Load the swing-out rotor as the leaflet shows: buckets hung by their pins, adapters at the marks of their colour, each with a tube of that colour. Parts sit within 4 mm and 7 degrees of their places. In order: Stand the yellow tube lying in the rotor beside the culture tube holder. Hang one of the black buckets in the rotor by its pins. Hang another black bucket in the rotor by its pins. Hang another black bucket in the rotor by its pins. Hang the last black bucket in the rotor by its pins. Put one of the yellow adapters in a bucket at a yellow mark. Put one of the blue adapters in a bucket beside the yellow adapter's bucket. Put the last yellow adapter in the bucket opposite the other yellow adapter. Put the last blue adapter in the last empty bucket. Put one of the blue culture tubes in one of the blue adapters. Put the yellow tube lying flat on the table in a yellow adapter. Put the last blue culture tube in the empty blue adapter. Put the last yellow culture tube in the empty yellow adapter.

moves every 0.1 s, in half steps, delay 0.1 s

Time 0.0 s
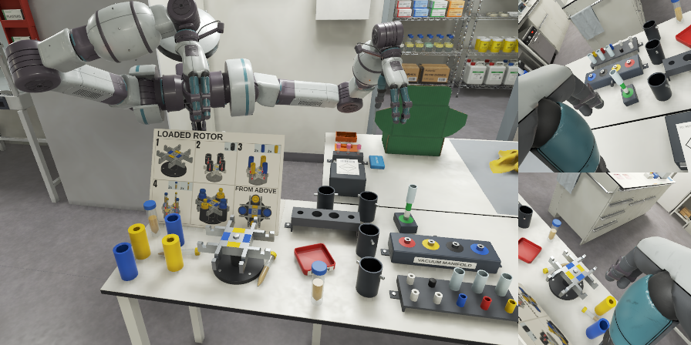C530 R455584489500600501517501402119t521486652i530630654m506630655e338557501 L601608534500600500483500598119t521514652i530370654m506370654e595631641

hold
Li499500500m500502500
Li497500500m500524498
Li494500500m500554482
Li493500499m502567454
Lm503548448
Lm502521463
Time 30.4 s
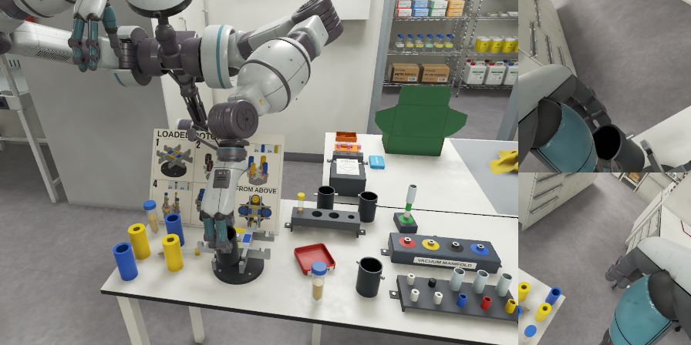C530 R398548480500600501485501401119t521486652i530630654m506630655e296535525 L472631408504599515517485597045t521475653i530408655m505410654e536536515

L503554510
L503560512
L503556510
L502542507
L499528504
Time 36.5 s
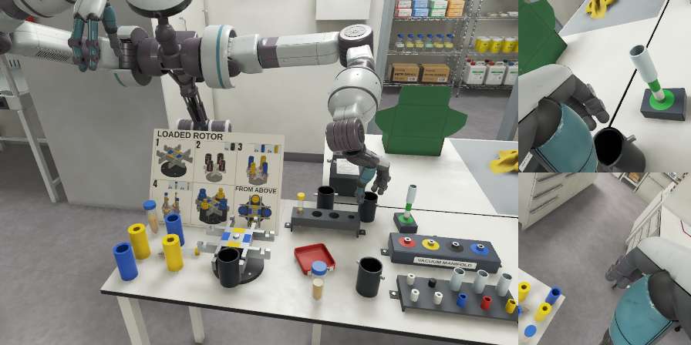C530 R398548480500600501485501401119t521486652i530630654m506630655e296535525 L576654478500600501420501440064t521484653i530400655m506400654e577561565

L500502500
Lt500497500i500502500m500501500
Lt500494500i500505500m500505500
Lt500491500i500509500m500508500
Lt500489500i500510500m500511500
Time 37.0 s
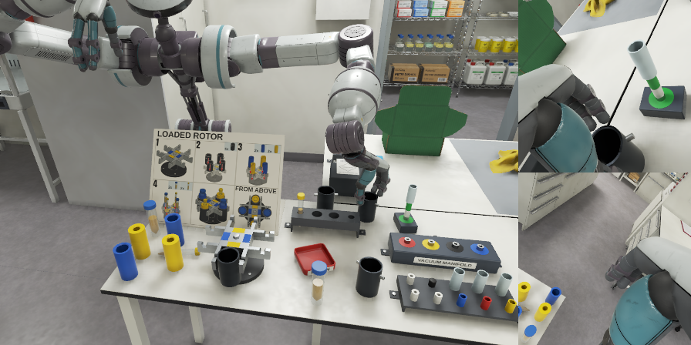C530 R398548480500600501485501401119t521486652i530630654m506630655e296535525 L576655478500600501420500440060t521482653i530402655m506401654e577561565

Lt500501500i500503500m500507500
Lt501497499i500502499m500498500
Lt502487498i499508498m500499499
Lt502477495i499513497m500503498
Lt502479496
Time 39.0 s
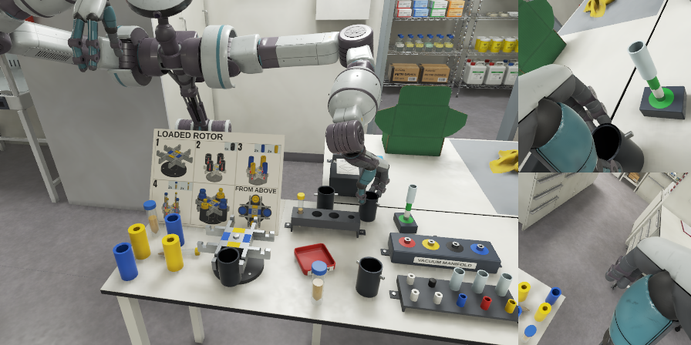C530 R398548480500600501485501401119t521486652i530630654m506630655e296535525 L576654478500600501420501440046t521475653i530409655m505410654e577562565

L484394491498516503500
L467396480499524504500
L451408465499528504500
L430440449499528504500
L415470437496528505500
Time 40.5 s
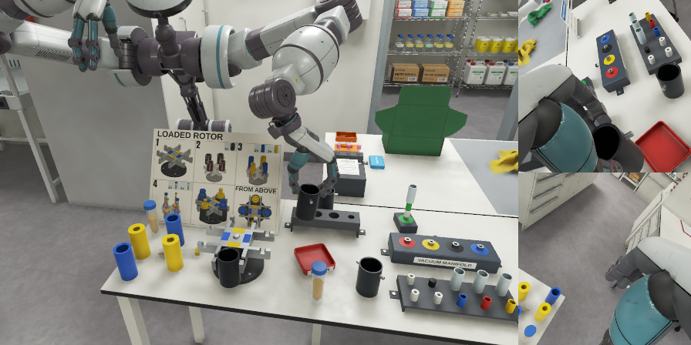C530 R398548480500600501485501401119t521486652i530630654m506630655e297535525 L522625441489599501401489498045t521475653i530409655m505410654e553531535

L416498438498522506500
L427498447496520505500
L448498460498514503500
L465498473498510503500
L484496485
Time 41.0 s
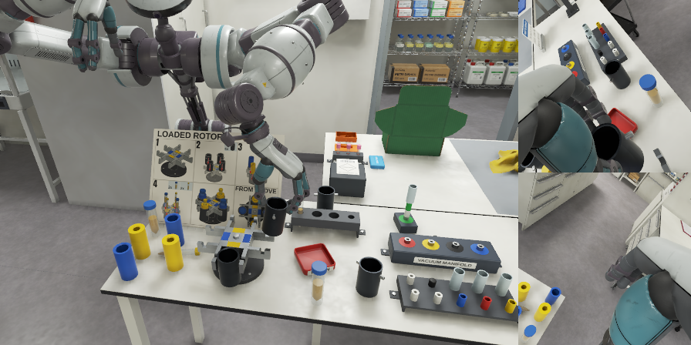C530 R398548480500600501485501401119t521486652i530630654m506630655e297535525 L502625427486599503402486517045t521475653i530409655m505410654e540529522

hold
hold
L502500501
Lt501477495m501506498
hold
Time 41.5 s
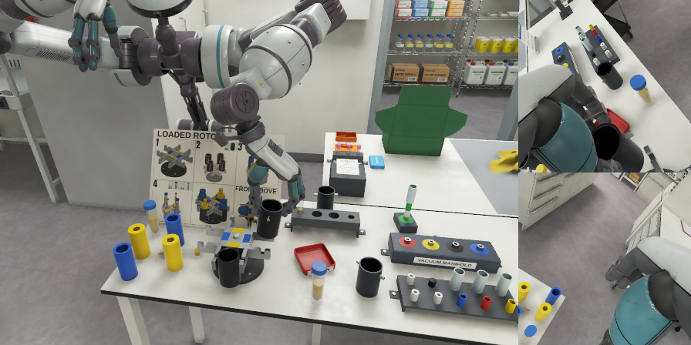C530 R398548480500600501485501401119t521486652i530630654m506630655e297535525 L500625425485599503403485519045t521475653i530409655m505410654e539529521

L499502502
L497508500503500500500
L496514502504498498500
L494518501
L494518501501498498500
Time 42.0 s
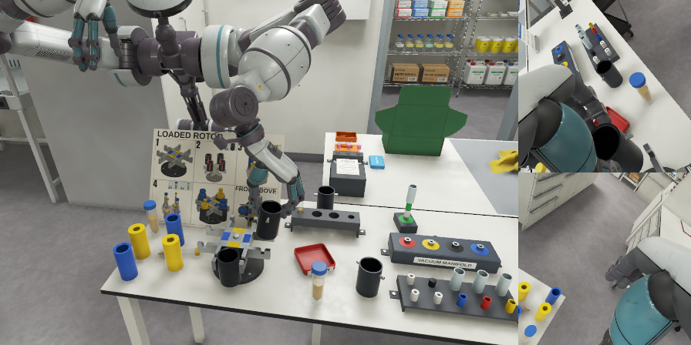C530 R398548480500600501485501401119t521486652i530630654m506630655e296535525 L499626425485599504403485518045t520475653i531409655m506410654e538529520

L494520501t503478496
L496524502
L496528502
L494536501
L492548501
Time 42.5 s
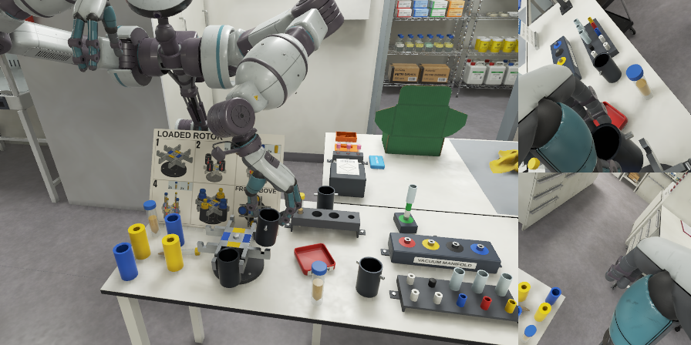C530 R398548480500600501485501401119t521486652i530630654m506630655e296535525 L498633426486599505403486517046t520475653i531409655m506410654e536531518

L489558501
L488560503
L490548503t504477495
L496534502
L500520500
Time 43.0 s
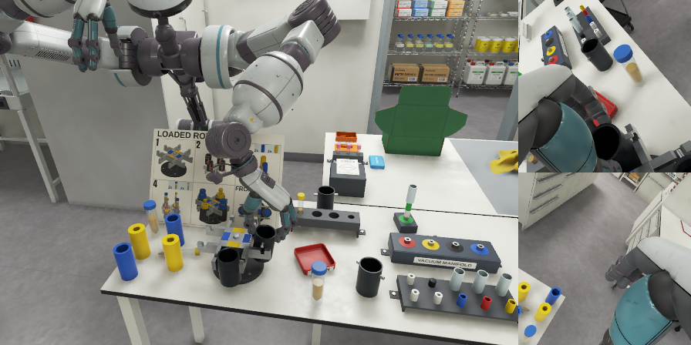C530 R398548480500600501485501401119t521486652i530630654m506630655e296535525 L496646426486599505403486517046t520475653i531409655m506410654e534536513

L500514500
L500508500
hold
hold
hold
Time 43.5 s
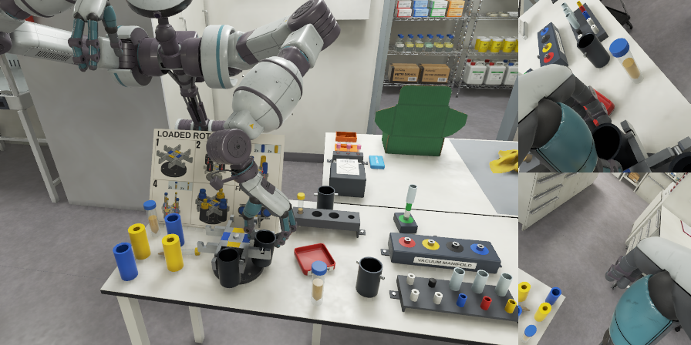C530 R398548480500600501485501401119t521486652i530630654m506630655e296535525 L496649426486599504403485517045t521475653i531409655m506410654e533537512

hold
L500508500
L500510500
hold
hold
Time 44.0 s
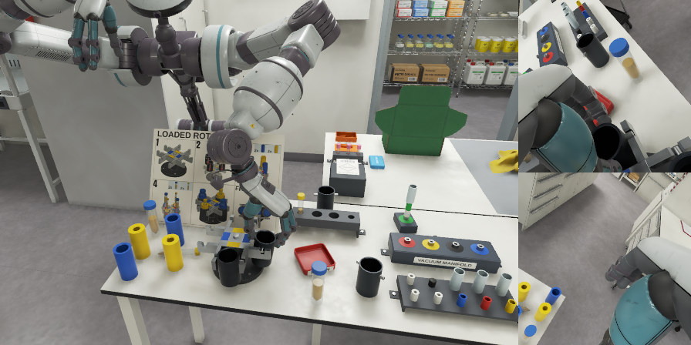C530 R398548480500600501485501401119t521486652i530630654m506630655e296535525 L496649426485599504403485517045t521475653i531409655m506410654e534538512

L500510500
hold
hold
hold
Lt502481496i499514497m501506498
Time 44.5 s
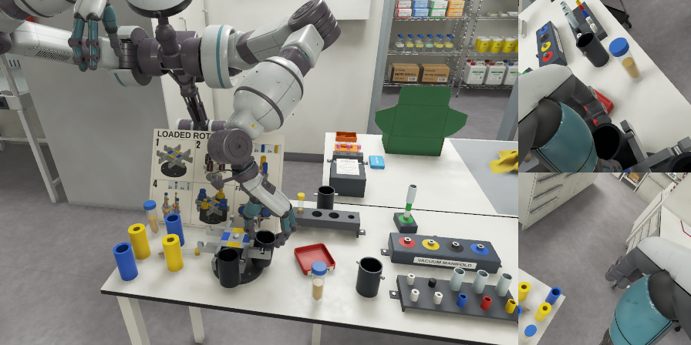C530 R398548480500600501485501401119t521486652i530630654m506630655e296535525 L496649426485599504403484517045t521475653i531408655m506410654e534538513

Lt501492499i499506499m500502499
Lt500501500i500499500m500499500
hold
Lt500501500
Lt500501500i500500499m500499500
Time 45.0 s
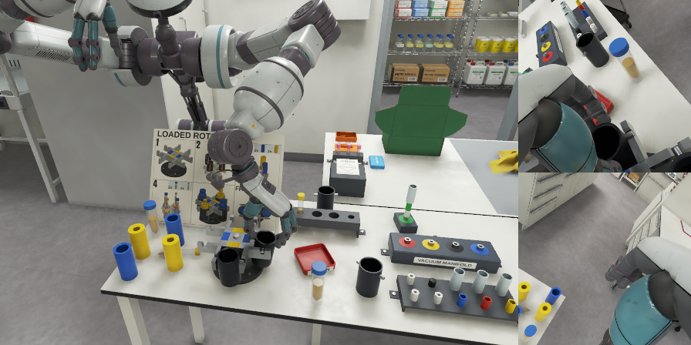C530 R398548480500600501485501401119t521486652i530630654m506630655e296535525 L496649426485599504403484517048t521476653i531406655m506408654e534538513

Lt500503500i500499500m500498500
Lt500506500i500496500m500495500
Lt501507501i499496500
Lt501507501i499498500
Lt501506501i499500500
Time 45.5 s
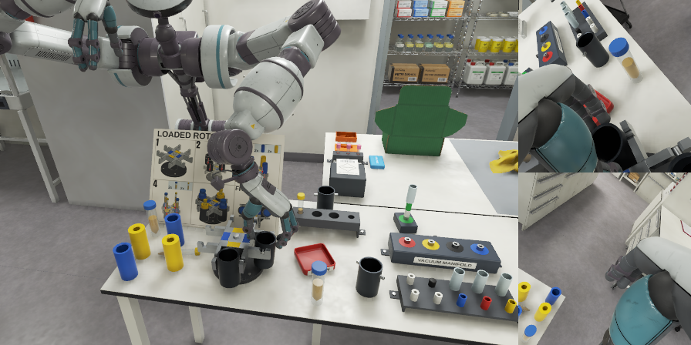C530 R398548480500600501485501401119t521486652i530630654m506630655e296535525 L496650426485599504403484517055t521479653i531403655m506404654e534538512

L499486502t501509500i500498500m500497500
L500458503500504497500e506482512
L507436510501516496500t500503500e524474531
L516436525501528496500t500498500e540476546
L533456543501536496500t500496500
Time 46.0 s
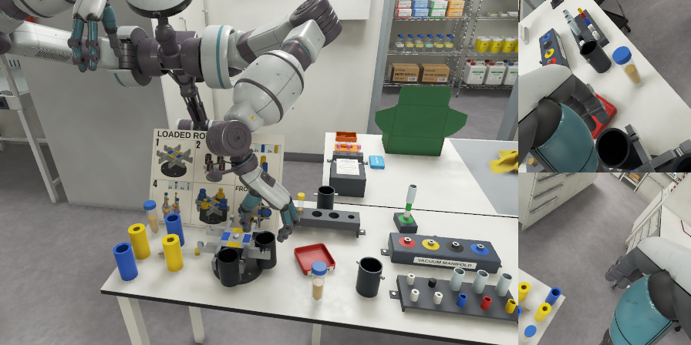C530 R398548479500600501485501401119t521486652i530630654m506630655e296535525 L496643427487599505403486522067t522488653i530400654m506400654e536535515

L546480558498540496500
L555498567498540496500
L555502570500538497500
L553502568500538497500
L553500568500538497500
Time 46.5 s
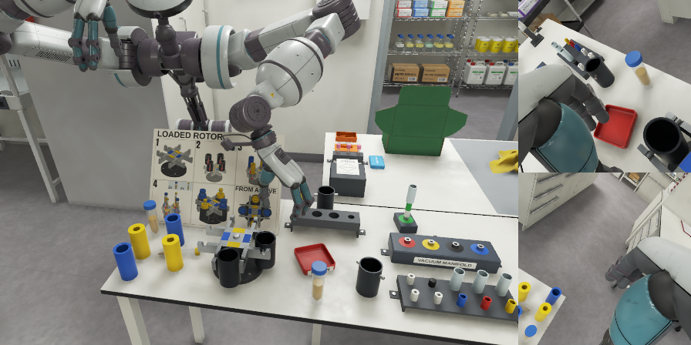C530 R398548480500600501485501401119t521486652i530630654m506630655e297535525 L509637443493599507418490556064t522485653i530400654m506400654e559537540

L552500570500538497500
L552500567498536499500e583602616
L545502560498532499500
L540504550498528499500
L533502543498524499500
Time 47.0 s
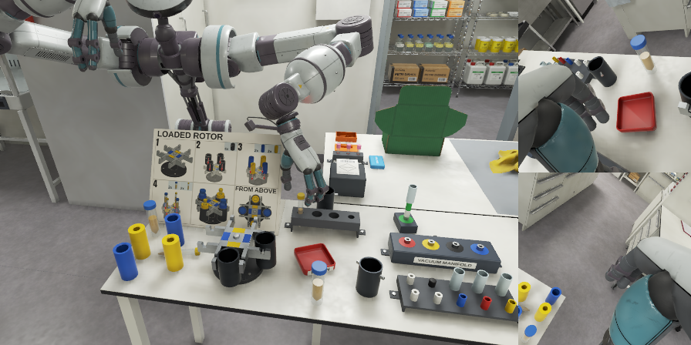C530 R398548480500600501485501401119t521486652i530630654m506630655e296535525 L520636458497600507437493578064t522484653i530400654m506400654e576556564

L530504540500524500500e525652582
L532502544500526500500e509654580
L538502549500526497500e503634588
L545502557498530499500e492620592
L550500563498534499500
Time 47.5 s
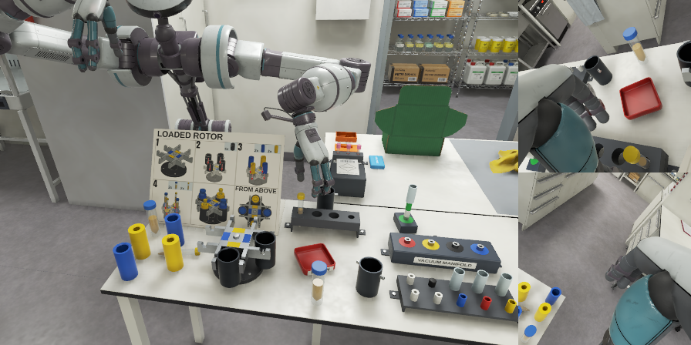C530 R398548480500600501485501401119t521486652i530630654m506630655e296535525 L529636469499600505457495590064t522484653i530400654m506400654e582594586

L550508566498536499500
L548518562497538500500
L541530552497538500500
L531536539497534500500
L521538526498526499500
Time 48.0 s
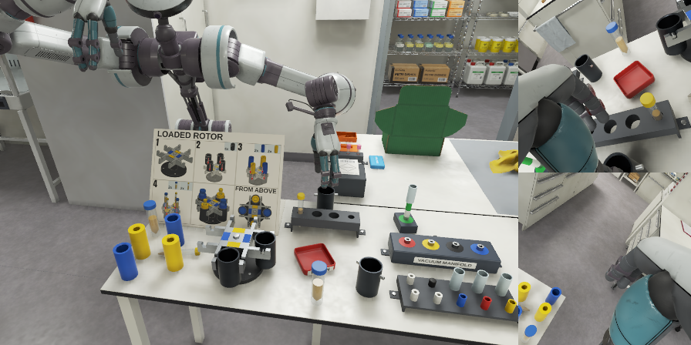C530 R398548480500600501485501401119t521486652i530630654m506630655e296535525 L542640485501600501491499600064t522484653i530400654m506400654e574623614

L515532517500518500500
L508524509500512500500
hold
hold
hold
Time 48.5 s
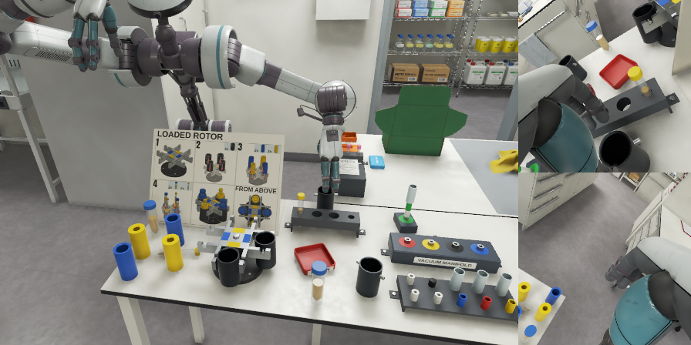C530 R398548480500600501485501401119t521486652i530630654m506630655e296535525 L544646488501600500504500600064t522484653i530400654m506400654e572626619

hold
hold
L501508496499500502500
L500518493499500504500
L502530494e498502506
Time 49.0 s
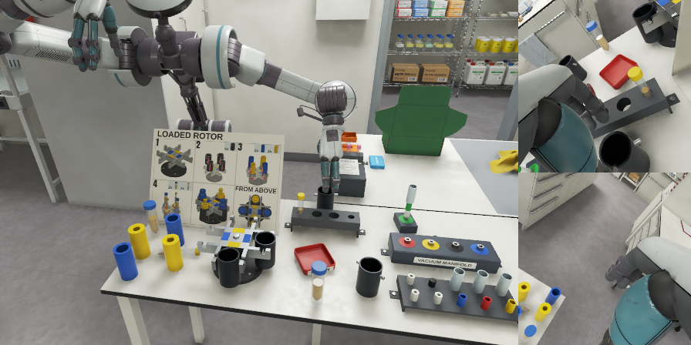C530 R398548480500600501485501401119t521486652i530630654m506630655e297535525 L544646488501600500503500600064t522484653i530400654m506400654e572626619

L501538496
L500532500
L499520502
L499508502
L500504500
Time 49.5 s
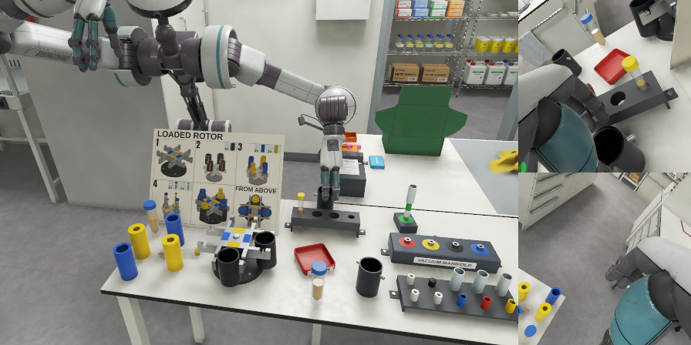C530 R398548480500600501485501401119t521486652i530630654m506630655e297535525 L544653487499600500503500600064t522484653i530400654m506400654e571628620

hold
Lt500498500i500502500m500502500
Lt500495500i500505500m500505500
Lt499492500i500508500m500508500
Lt499489500i500510500m500510500
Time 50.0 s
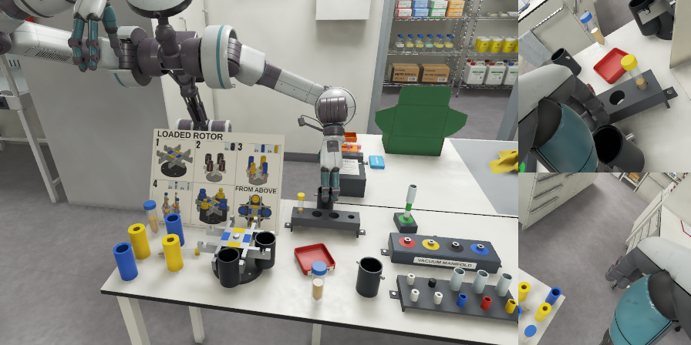C530 R398548480500600501485501401119t521486652i530630654m506630655e296535525 L544654487499600500503500600060t522483653i530402655m506402654e571628620

Lt500499500i500507500m500506500
Lt501497500i500501500m500499500
Lt501488498i500506499m500500499
Lt502477495i500511497m500503498
Lt502479496
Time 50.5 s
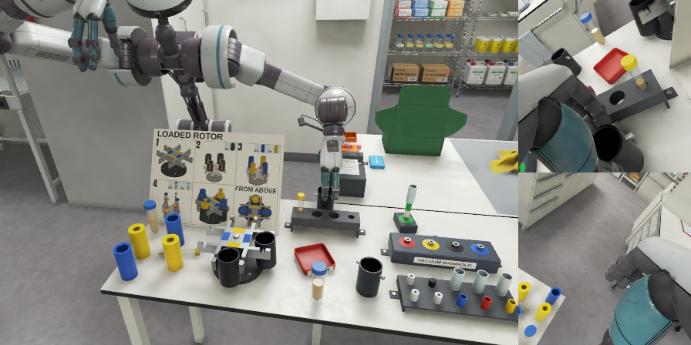C530 R398548480500600501485501401119t521486652i530630654m506630655e296535525 L544654487499600500503500600047t521476653i530408655m506408654e571628620

Lt502477495i499517496m501509498
Lt502479496i499518497
hold
Lt502478496
hold
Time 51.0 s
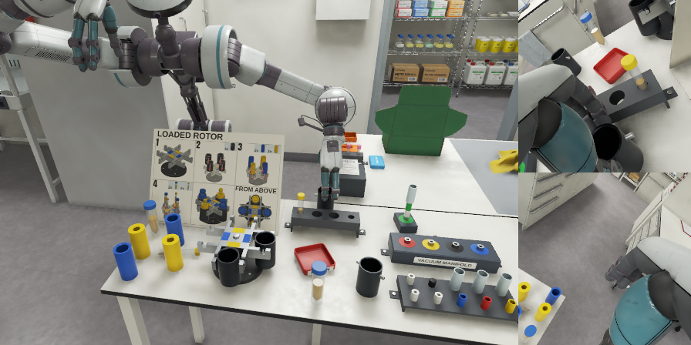C530 R398548480500600501485501401119t521486652i530630654m506630655e296535525 L544654487499600500503500600045t521475653i530409655m506410654e571628620

hold
hold
hold
L500472500
L498444499t503476495i499515497m500506499
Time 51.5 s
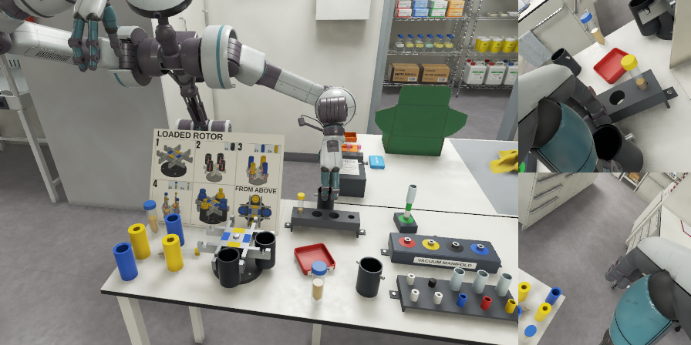C530 R398548480500600501485501401119t521486652i530630654m506630655e296535525 L544654487499600500503500600045t521476653i530410655m506411654e571628620

L492414497498502499500
L488402493497502500500
L480394490497504500500
L474396488497504500500
L463402479496504499500
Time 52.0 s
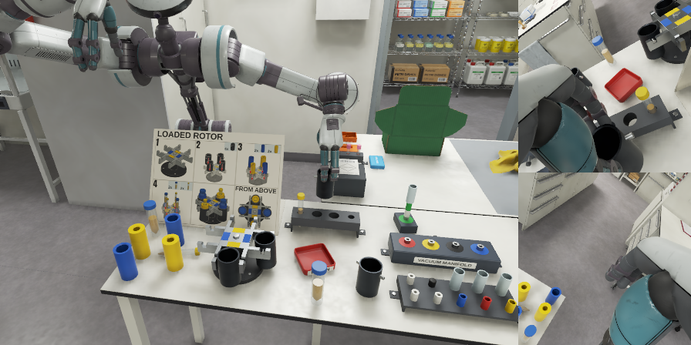C530 R398548480500600501485501401119t521486652i530630654m506630655e296535525 L541631486500600498506502600045t521476653i530409655m506410654e575621611

L449414471494506501500e523444447
L431436462494506501500
L418458455494506501500
L411480452494504501500
L408492450494504501500
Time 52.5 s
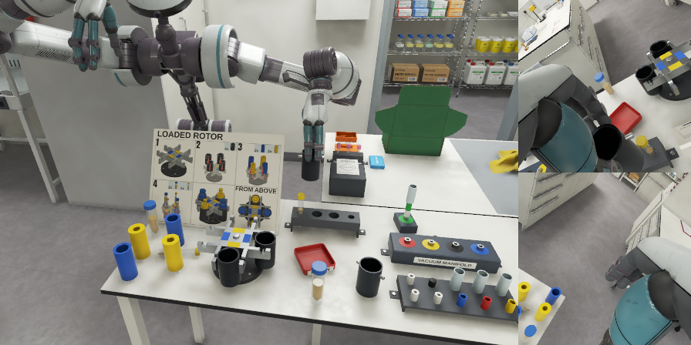C530 R398548480500600501485501401119t521486652i530630654m506630655e296535525 L528615478499600494510506599045t521475653i530409655m506410654e580608600

L408500450494504501500
L408500450494506501500
L405500450494506501500
L405500450493504502500
L408506450493504502500
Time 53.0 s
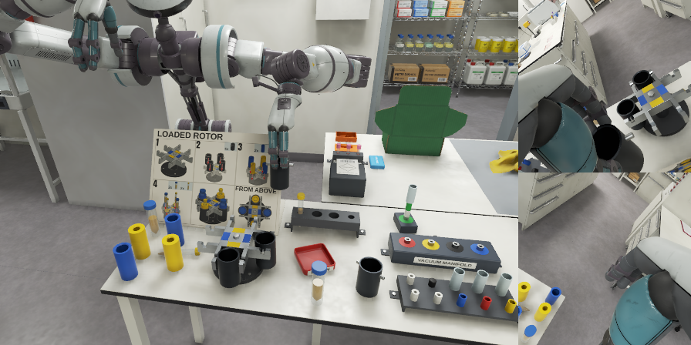C530 R398548480500600501485501401119t521486652i530630654m506630655e297535525 L504614465499600490514510599045t521475653i530409655m506410654e582583582

L412516450493506502500e474394419
L426532459494506501500
L445546470494504501500
L466542482
L482536491496502502500
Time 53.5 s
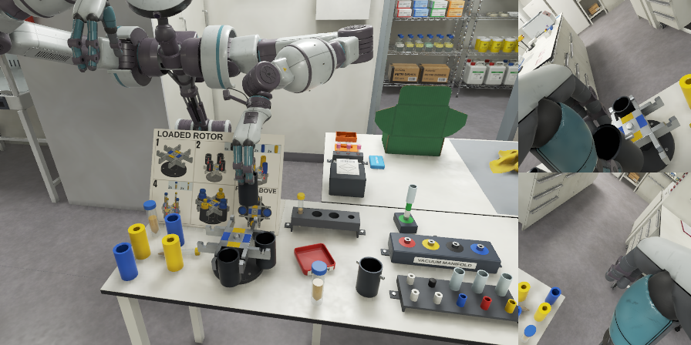C530 R398548480500600501485501401119t521486652i530630654m506630655e297535525 L483620454499599487518513598045t521475653i530409655m506410654e576558563

L492520497
L498508499499502502500
L500498500
hold
hold
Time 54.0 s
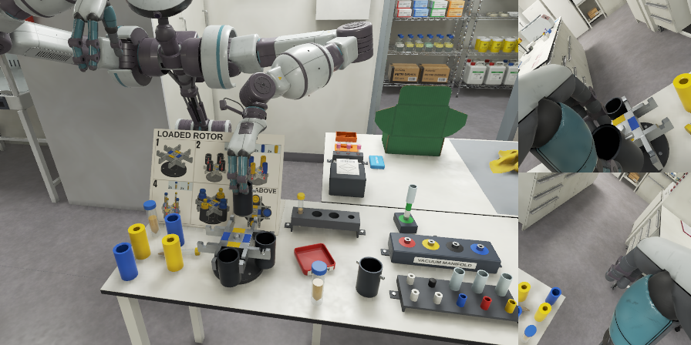C530 R398548480500600501485501401119t521486652i530630654m506630655e297535525 L481625453498599485519515597045t521475653i530409655m506410654e575557560

hold
hold
Lt504477495i499516496
hold
hold
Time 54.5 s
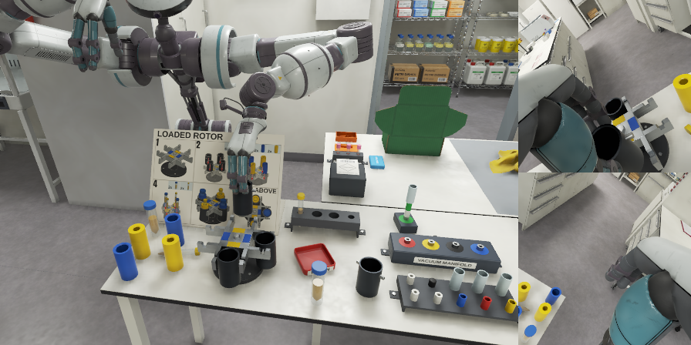C530 R398548480500600501485501401119t521486652i530630654m506630655e296535525 L481625453498599485519515597045t521476653i530409655m506410654e575557560

hold
hold
L500510500499496502500
L498520499496492502500
L498526499496494502500
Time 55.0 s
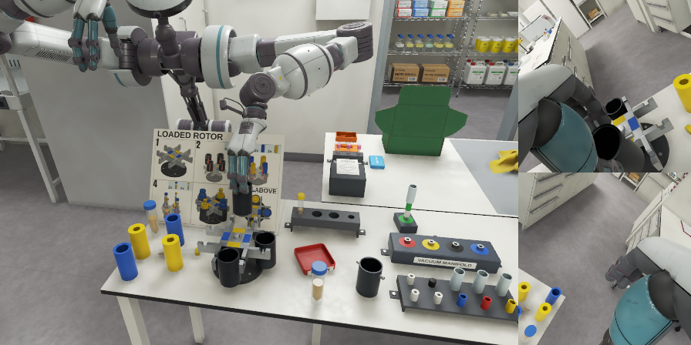C530 R398548480500600501485501401119t521486652i530630654m506630655e296535525 L481625453497599485518515597045t522476653i530409654m506411654e575557560

L498526496
L498528496
L499532494
L499544492
L499552489
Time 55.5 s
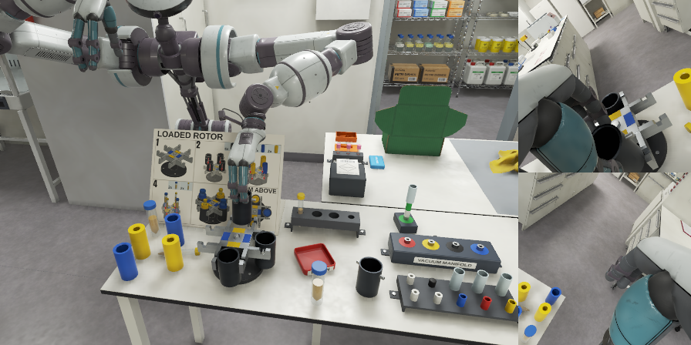C530 R398548480500600501485501401119t521486652i530630654m506630655e296535525 L480633452497599483515517597045t522476653i530409654m506411654e574558557

L496558489
L496556489
L498544493
L500526497
L499516502
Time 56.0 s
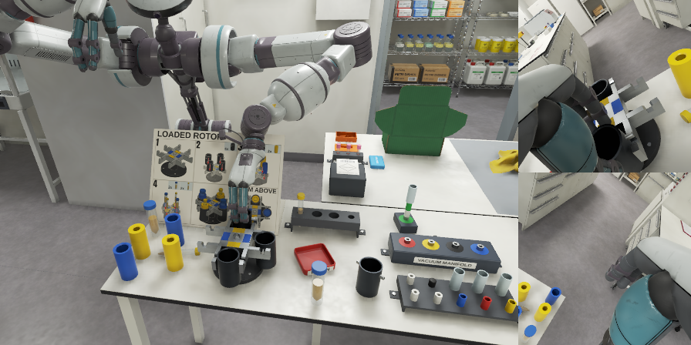C530 R398548480500600501485501401119t521486652i530630654m506630655e297535525 L480646449497599484515517597045t522476653i530409654m505411654e571557551

L499510502
L499508502
hold
hold
hold
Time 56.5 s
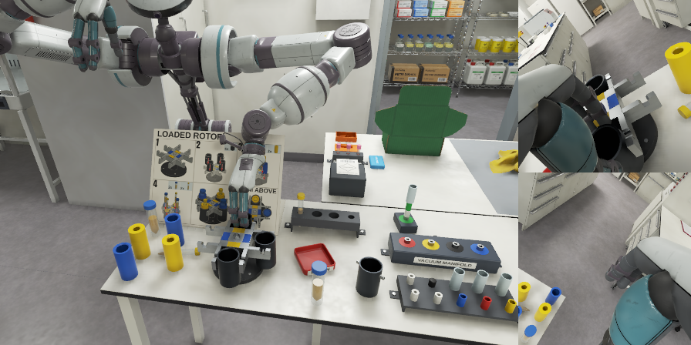C530 R398548480500600501485501401119t521486652i530630654m506630655e296535525 L480649449497599483515517597045t522476653i530409654m505411654e571558550

hold
Lt502476495
hold
hold
hold
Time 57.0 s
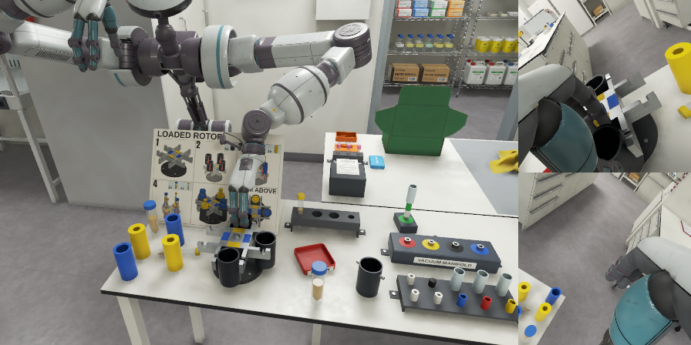C530 R398548480500600501485501401119t521486652i530630654m506630655e296535525 L480649449497599483515517597045t521476653i530409654m505411654e571558550

hold
L500500500t501487498i500509499m500504499
Lt500499500i500501500m500501500
Lt500501500i500499500m500499500
hold
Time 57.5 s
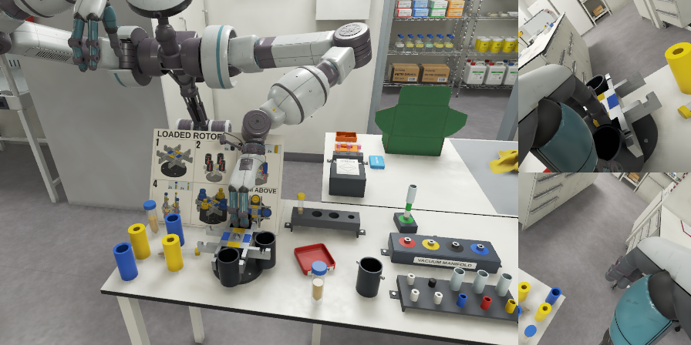C530 R398548480500600501485501401119t521486652i530630654m506630655e296535525 L480649449497599483515517597047t521477653i530408655m505410654e571558550

Lt500500499i500499500m500499500
Lt500501500m500499500
Lt500504500i500495500m500495500
Li500494500m500494500
Li499493500
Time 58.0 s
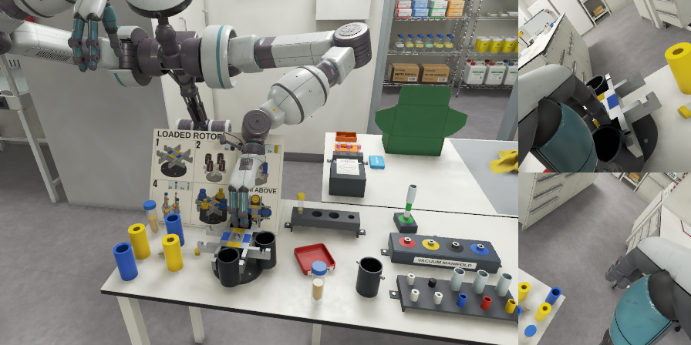C530 R398548480500600501485501401119t521486652i530630654m506630655e296535525 L480649449497599483515517597051t521479653i530407655m505408655e571558550

Lt501500500i499493500m501498500
L501488498t501501500i499491500m501498500
L502462497t500503500i500488500m500497500
L519450489503504500500t500503500i500495500m500497500
L551460473504514498500i501502500e516506535
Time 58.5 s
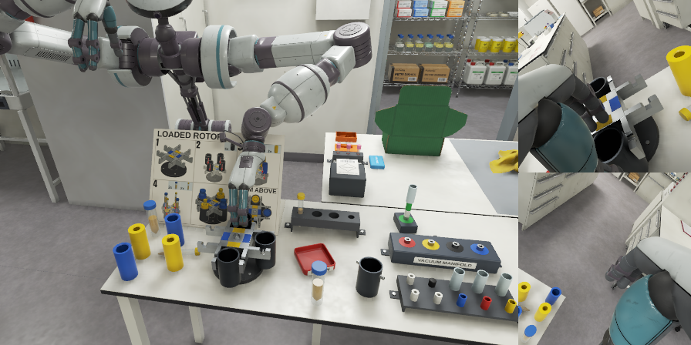C530 R398548480500600501485501401119t521486652i530630654m506630655e296535525 L480646449497599483515517597062t521482653i529397654m506402655e571558551

L580480458506522499500
L596494450506524499500i500503500
L600498445506524499500
L597500446505524496500
L597500446505524496500e496496492
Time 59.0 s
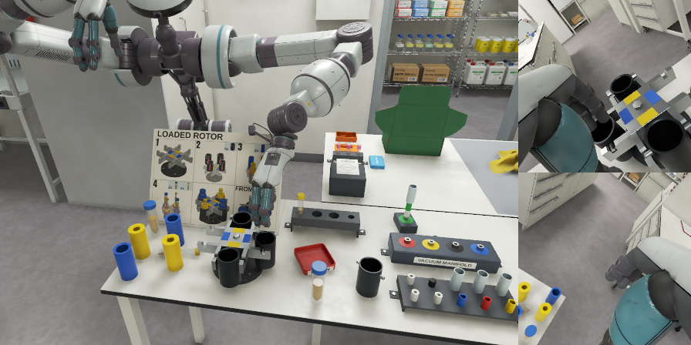C530 R398548480500600501485501401119t521486652i530630654m506630655e296535525 L498641439495599489532512594064t521484653i530399654m506400655e575558559

L596500447505524496500
L597502448504524498500
L596500447504524498500
L594504449505524496500
L593502448504524495500
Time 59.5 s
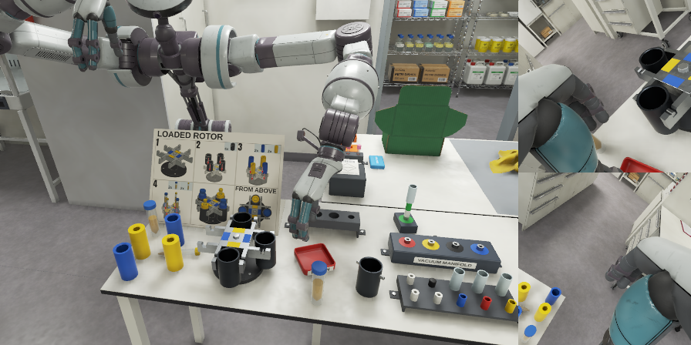C530 R398548480500600501485501401119t521486652i530630654m506630655e296535525 L523641426495600494551508586064t521484653i530399654m506400655e572558554

L593502448505524494500
L596500447505524494500
L589502450504524495500
L580510455504522495500
L562518465504518495500
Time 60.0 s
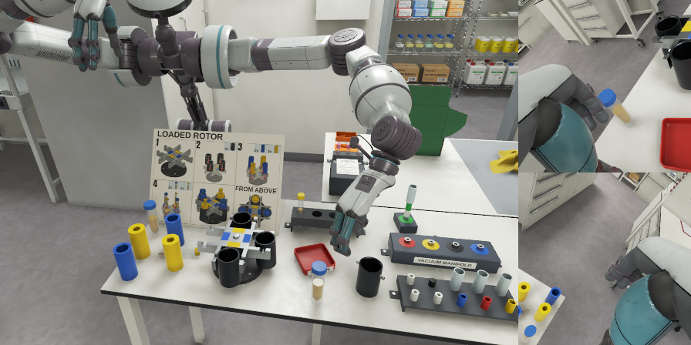C530 R398548480500600501485501401119t521486652i530630654m506630655e296535525 L548641412497600498569503573064t521484653i530399654m506400655e564561538

L541526476502514494500
L523524487501508496500
L510514497
hold
hold
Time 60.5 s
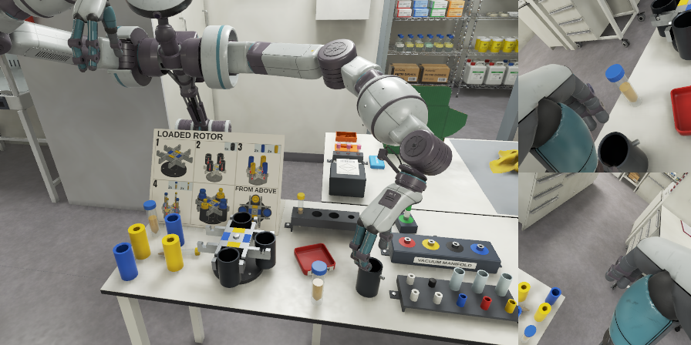C530 R398548479500600501485501401119t521486652i530630654m506630655e296535525 L557646407499600500576500565064t521484653i530399654m506400655e556567526

hold
hold
hold
L497510490502502501500
L495520486
